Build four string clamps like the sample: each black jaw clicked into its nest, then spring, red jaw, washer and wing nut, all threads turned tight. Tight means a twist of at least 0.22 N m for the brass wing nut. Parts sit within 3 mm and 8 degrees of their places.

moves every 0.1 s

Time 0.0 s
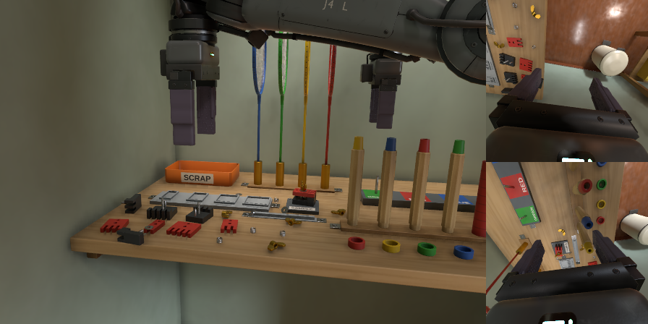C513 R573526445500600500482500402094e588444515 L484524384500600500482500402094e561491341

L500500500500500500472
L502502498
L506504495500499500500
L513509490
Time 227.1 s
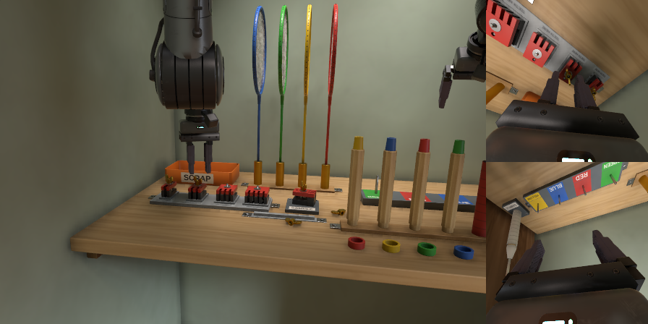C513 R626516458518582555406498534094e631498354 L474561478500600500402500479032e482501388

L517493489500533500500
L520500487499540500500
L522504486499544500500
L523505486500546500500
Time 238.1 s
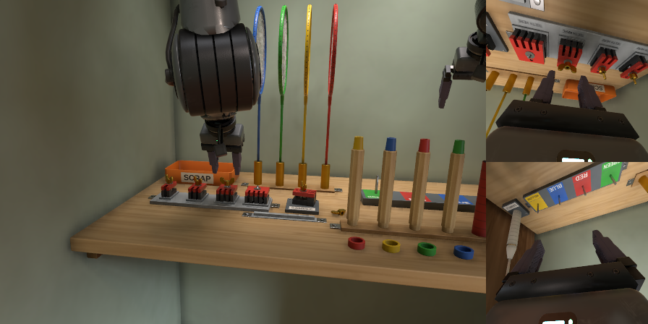C513 R626516458518582555406498534094e631498354 L491560476506588547400502509046e494500360

L500503498483460485500
L500502498484459487500
L499502498485459489500
L499502498485458492500
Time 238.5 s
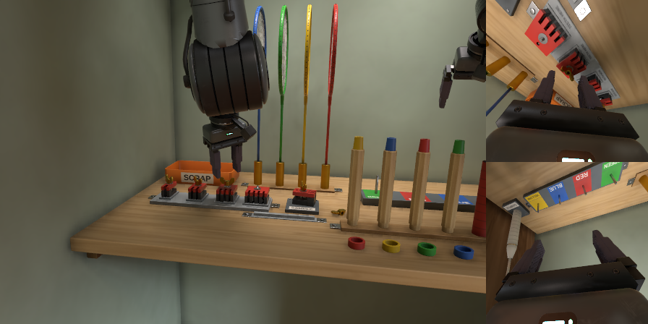C513 R626516458518582555406498534094e632498354 L491561475503596527417517446046e496501372

L500502498485458494500
L499501499486460496500
L499501498487464498500
L499501498490473499500
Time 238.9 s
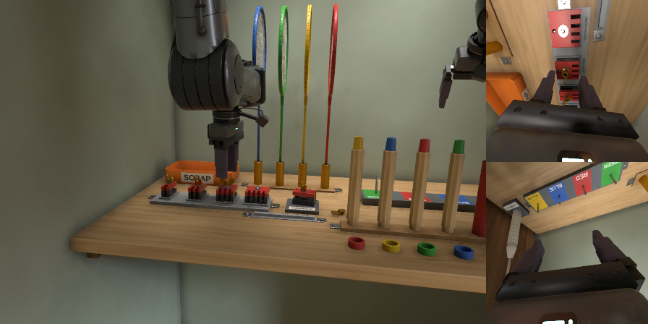C513 R626516458518582555406498534094e632498354 L491561474499600506465505406046e487501387

L499500499494483499500
L500500499497491499500
hold
hold
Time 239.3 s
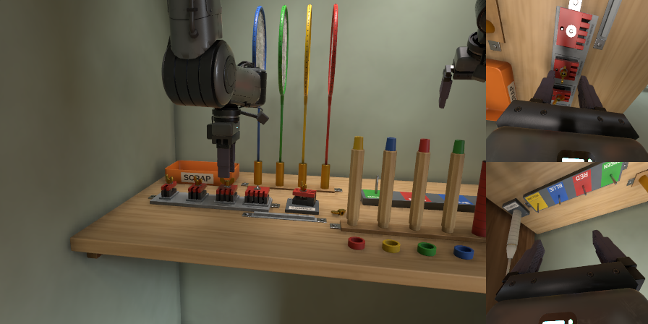C513 R626516458518582555406498534094e632498354 L491561474500600500482500402046e485500392

L500505500
L500511500
L501513499
L501512498
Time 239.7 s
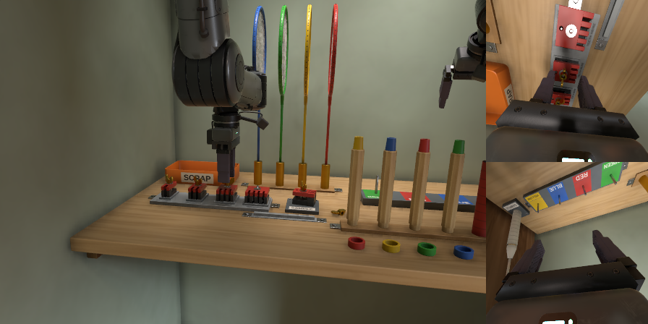C513 R626516458518582555406498534094e632498354 L491565474500600500482500402046e489500392

L505508497
L510505496
L514503495
L514501492
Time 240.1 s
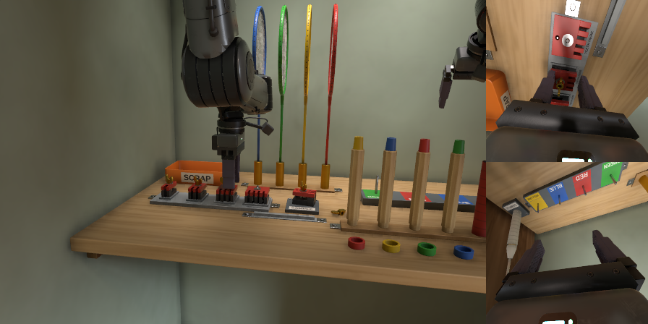C513 R626516458518582555406498534094e632498354 L495568472500600500481500402046e492500390

L506500483
L496500476
L489500482
L485501492
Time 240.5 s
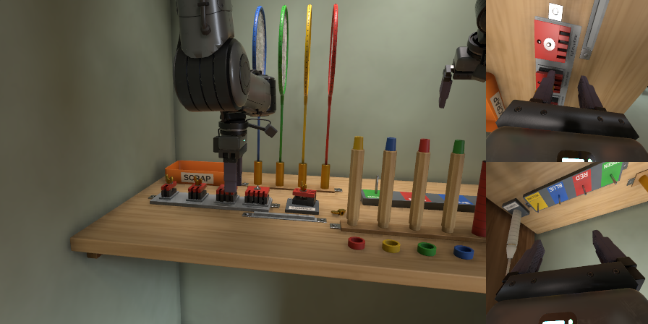C513 R626517458518582554406498534094e631498354 L495568465500600500481500402046e490501383

L479500501
L475500505
L475500506
L482500508
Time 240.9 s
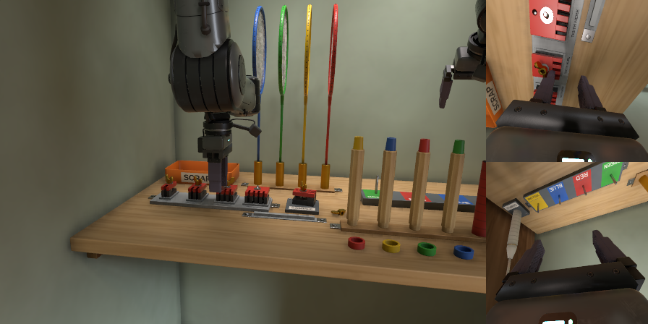C513 R626516458518582555406498534094e632498354 L485568466500600500481500402046e489502383

L495500517
L504500526
L511499520
L516499508
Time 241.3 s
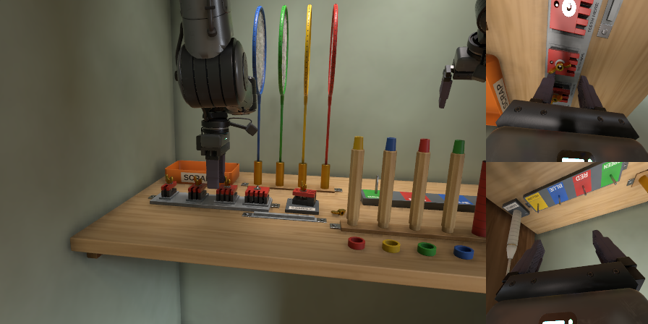C513 R626516458518582555406498534094e632498354 L485568474500600500481500402046e490500391

L522500498
L526500495
L525500494
L517501492
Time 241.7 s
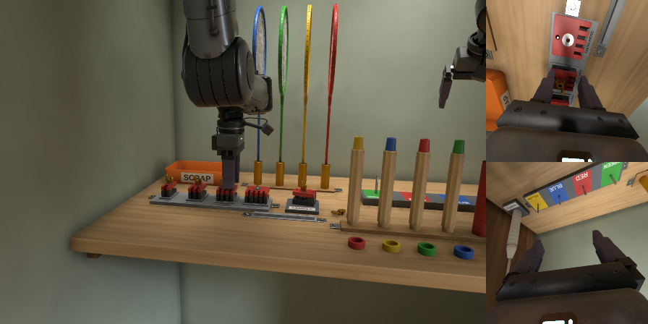C513 R626516458518582555406498534094e632498354 L495568472500600500481500402046e492500390

L505501483
L496500475
L489501480
L484501491
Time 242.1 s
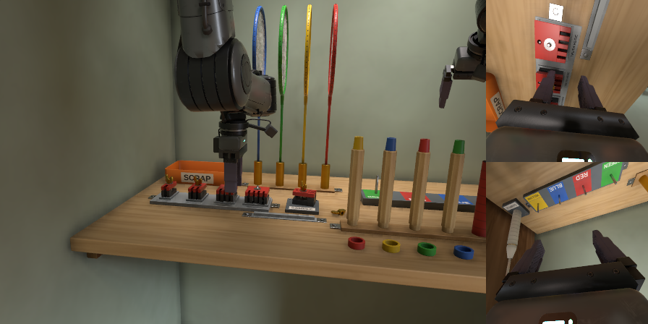C513 R626517458518582554406498534094e631498354 L495568465500600500481500402046e491501383

L479500501
L475500505
L476500506
L482500508
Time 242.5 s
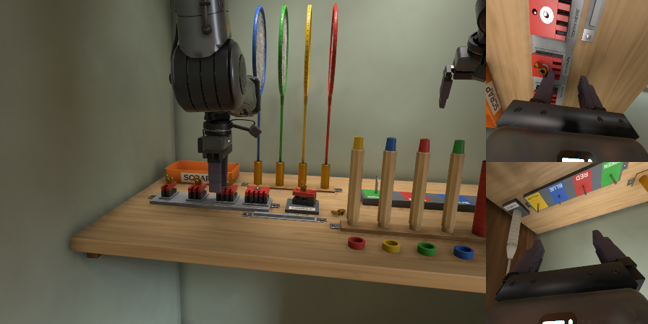C513 R626516458518582555406498534094e632498354 L485568466500600500481500402046e489502383

L495500517
L504499525
L512499520
L516499509
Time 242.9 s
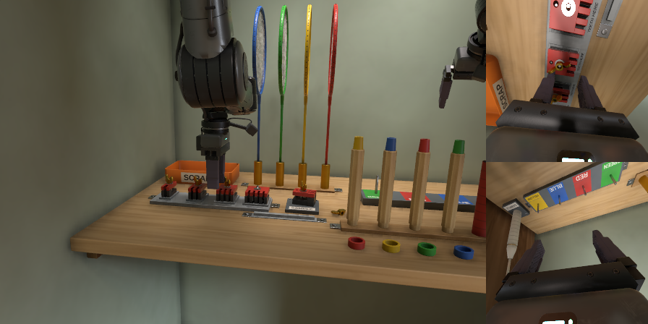C513 R626516458518582555406498534094e632498354 L485568474500600500481500402046e491500391

L521500498
L526500494
L525501494
L517501493
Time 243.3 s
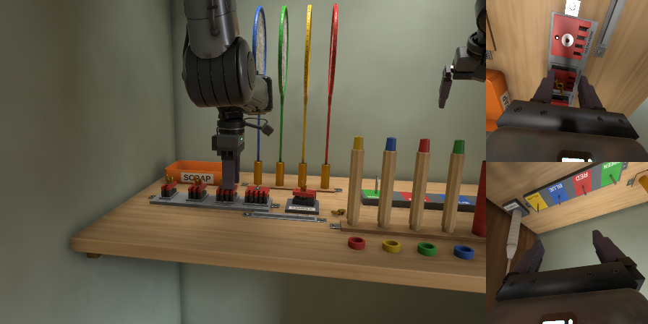C513 R626516458518582554406498534094e631498354 L495568472500600500482500402046e493500390

L505500483
L496500475
L489501480
L484501491
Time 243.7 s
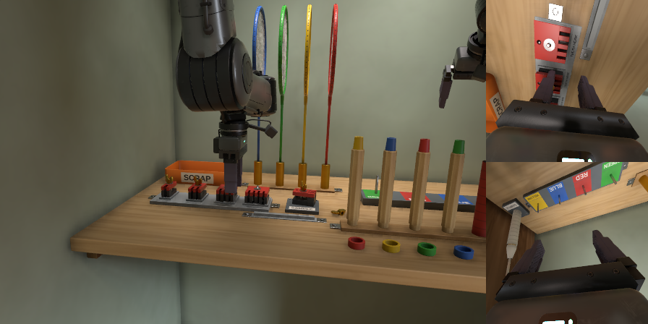C513 R626517458518582554406498534094e631498354 L495568464500600500481500402046e491501383

L479500502
L475500506
L476500506
L482500505
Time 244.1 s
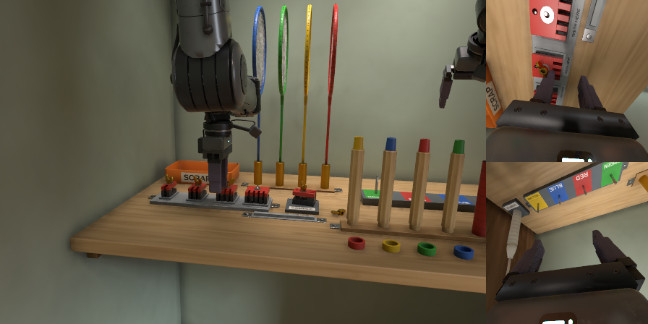C513 R626516458518582555406498534094e632498354 L485569466500600500481500402046e489501384

L492500503
hold
hold
hold
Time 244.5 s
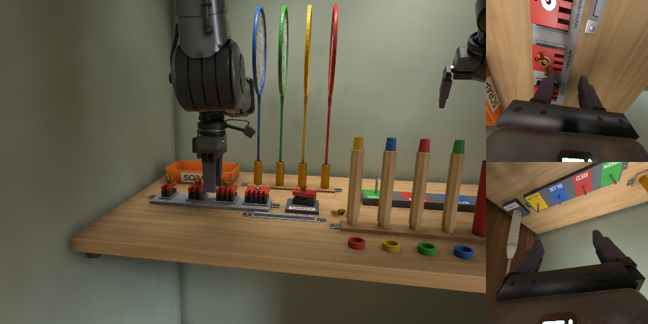C513 R626516458518582555406498534094e632498354 L483569467500600500481500402046e489501384

L503499514
L506499526
L512499521
L516499508
